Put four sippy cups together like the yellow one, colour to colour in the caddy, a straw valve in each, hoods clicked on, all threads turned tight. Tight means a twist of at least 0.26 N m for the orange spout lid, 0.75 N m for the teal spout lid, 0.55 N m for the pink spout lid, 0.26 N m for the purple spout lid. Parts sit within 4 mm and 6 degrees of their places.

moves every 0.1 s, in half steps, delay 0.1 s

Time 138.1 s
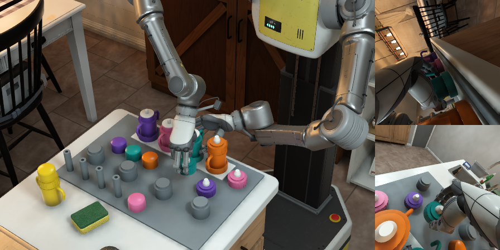C539 R490823598500600500468500405050t513518634i527584635m506584635r489544565e463713679 L495830626431532435569500427069t512491634i525407636m507406635r489406631e601778583

R518412597500450500500t501524495i498487498m501487497r500501497e475412586
R519440607502446500500t501518497i498490499m501490498e475432586
R518472597502450498500t500516498i498491499m501491498r500501498e486452565
R514514569502464498500t501525495i498487498m500487497r500501499
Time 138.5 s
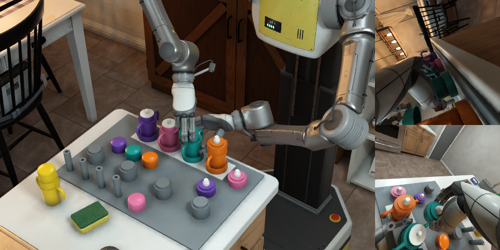C539 R493802615499600499500499400052t513517634i526584636m507584635r489545561e458695696 L495830626431532435569500427069t512491634i525407636m507406635r489406631e601778582

R509542540502480500500t503539489i498481496m499481494r500501500
R507546520504490498500t506554479i497473493m499473490 L502500498
R504528508t507555477i497472492
R504510506t507556477i496470492m500471490
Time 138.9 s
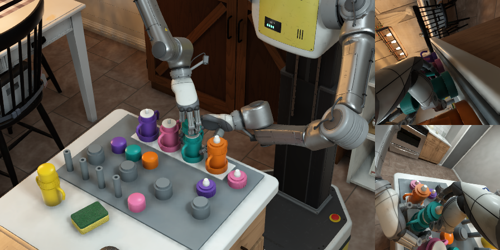C539 R494808625500600500519500402050t513517634i527583635m506583635r489546560e455697701 L495830626431533435569500427069t512491634i525407636m507406635r489406631e601778582

Rt506553479i496471492m500472490
Rt505547483i496474494m500475492
Rt503540488i497479496m499479494r500501499
Rt502532492i497483497m500483496
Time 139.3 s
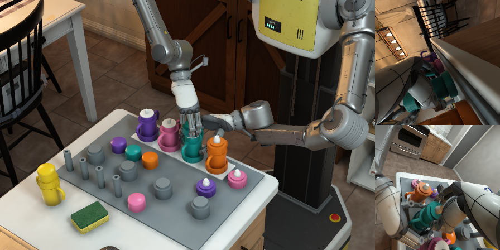C539 R494809625500600500519500402050t513517634i527583635m507583635r489546560e454698701 L495830626431532435569500427069t512491634i525407636m507406635r489406631e601778582

Rt501523495i497488498m500487497
R504500502t501515498i497491499m500491498
R506500502t500513498i498493499m500492498 L502498502
Rt501520497i498490499m500490498r500499501
